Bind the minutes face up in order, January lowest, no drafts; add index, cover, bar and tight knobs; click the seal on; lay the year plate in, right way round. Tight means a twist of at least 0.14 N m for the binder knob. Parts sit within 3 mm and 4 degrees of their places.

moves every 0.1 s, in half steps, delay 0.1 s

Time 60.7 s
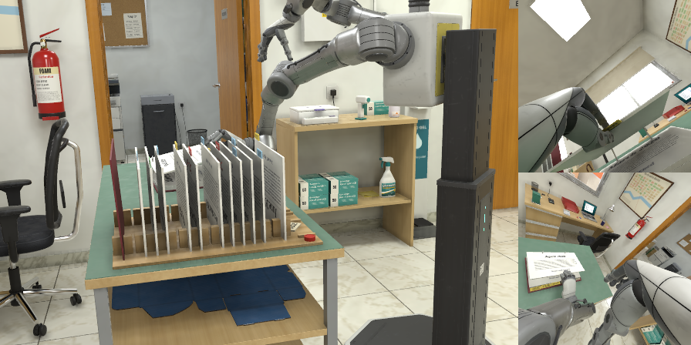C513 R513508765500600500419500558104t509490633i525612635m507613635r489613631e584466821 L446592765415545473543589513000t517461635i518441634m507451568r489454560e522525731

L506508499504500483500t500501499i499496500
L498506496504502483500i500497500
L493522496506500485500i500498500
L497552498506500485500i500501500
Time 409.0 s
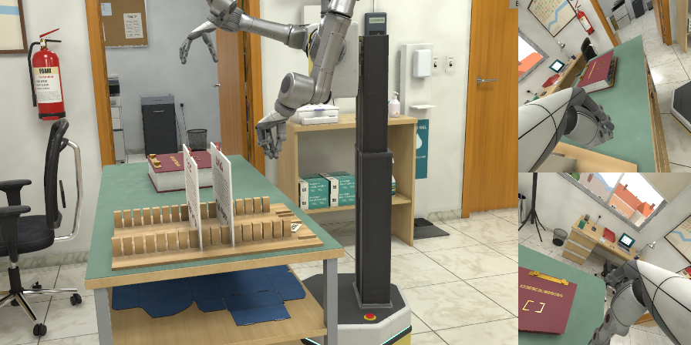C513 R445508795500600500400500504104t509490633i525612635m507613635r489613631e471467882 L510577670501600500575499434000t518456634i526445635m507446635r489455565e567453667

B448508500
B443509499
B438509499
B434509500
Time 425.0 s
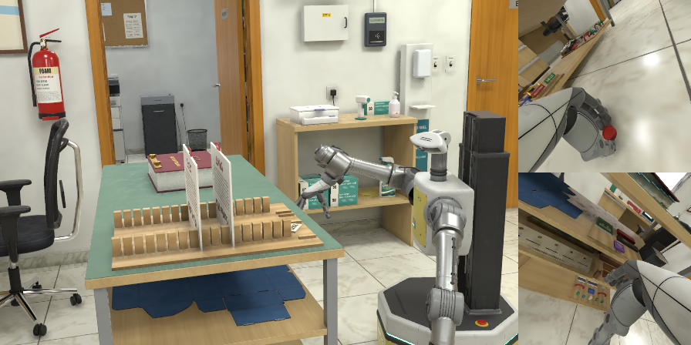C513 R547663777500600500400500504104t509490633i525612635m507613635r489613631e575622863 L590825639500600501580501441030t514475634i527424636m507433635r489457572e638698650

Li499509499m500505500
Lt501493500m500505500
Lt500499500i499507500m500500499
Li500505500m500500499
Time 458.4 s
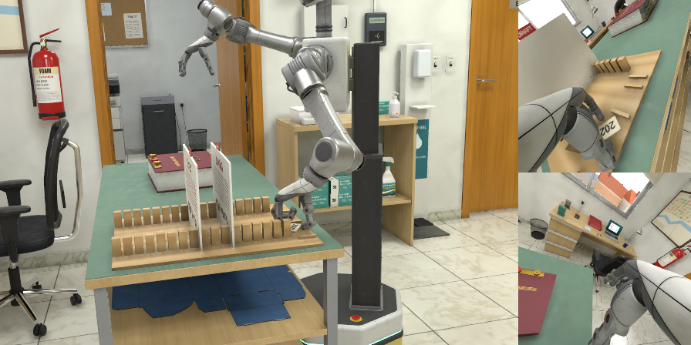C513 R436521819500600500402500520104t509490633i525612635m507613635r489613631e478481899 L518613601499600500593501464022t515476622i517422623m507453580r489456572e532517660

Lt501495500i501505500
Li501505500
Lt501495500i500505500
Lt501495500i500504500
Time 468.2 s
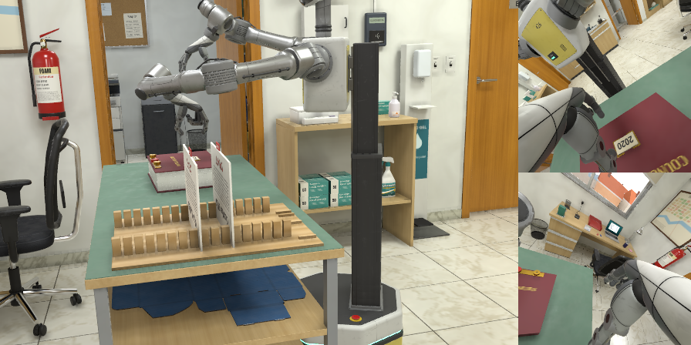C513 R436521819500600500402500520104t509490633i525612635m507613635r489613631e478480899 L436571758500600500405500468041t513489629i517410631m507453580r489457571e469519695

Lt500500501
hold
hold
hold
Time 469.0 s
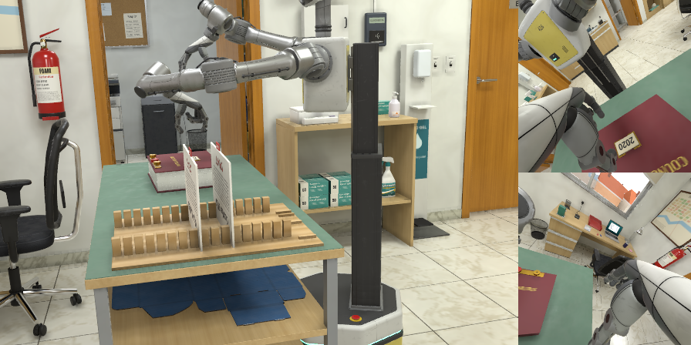C513 R436521819500600500402500520104t509490633i525612635m507613635r489613631e478480899 L436570758500600500405500468041t512489630i517410631m507453580r489457571e469518695

hold
hold
hold
hold
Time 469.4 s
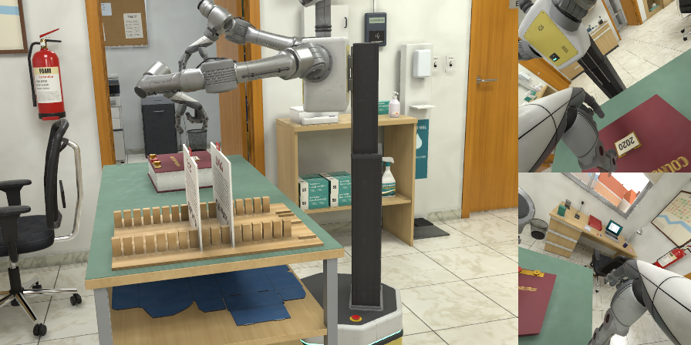C513 R436521819500600500402500520104t509490633i525612635m507613635r489613631e478480899 L436570758500600500405500468041t512489630i517410631m507453580r489457571e469518695

hold
hold
hold
hold
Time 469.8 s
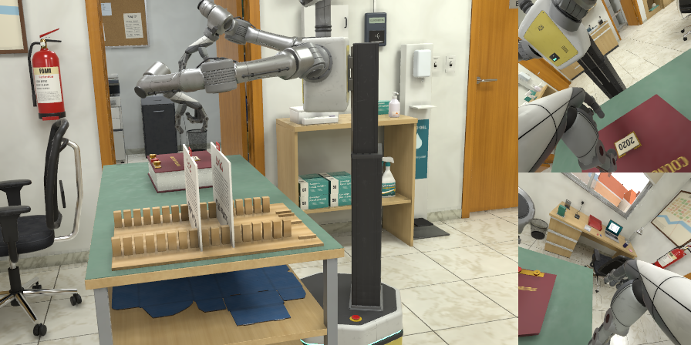C513 R436521819500600500402500520104t509490633i525612635m507613635r489613631e478480899 L436570758500600500405500468041t512489630i517410631m507453580r489457571e469518695

hold
hold
hold
hold
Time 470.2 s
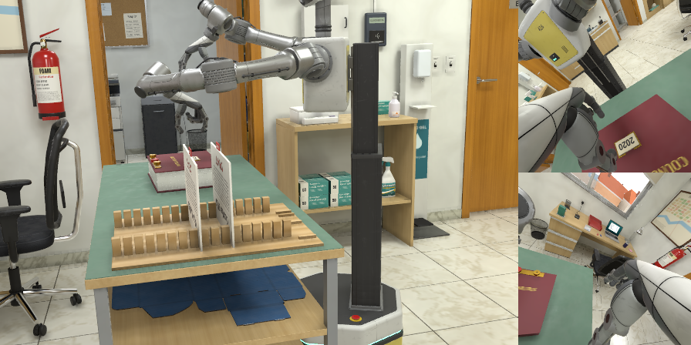C513 R436521819500600500402500520104t509490633i525612635m507613635r489613631e478480899 L436570758500600500405500468041t512489630i517410631m507453580r489457571e469518695

hold
hold
hold
hold
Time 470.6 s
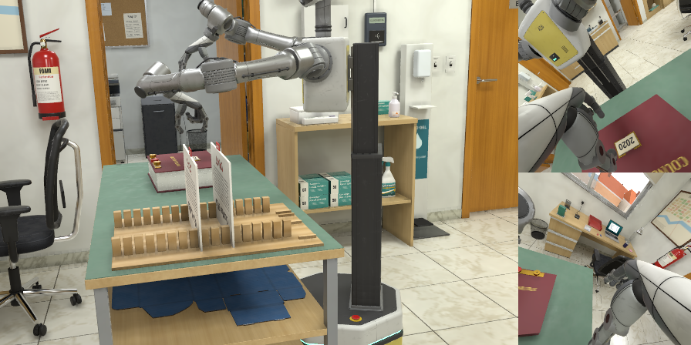C513 R436521819500600500402500520104t509490633i525612635m507613635r489613631e478480899 L436570758500600500405500468041t512489630i517410631m507453580r489457571e469518695

done
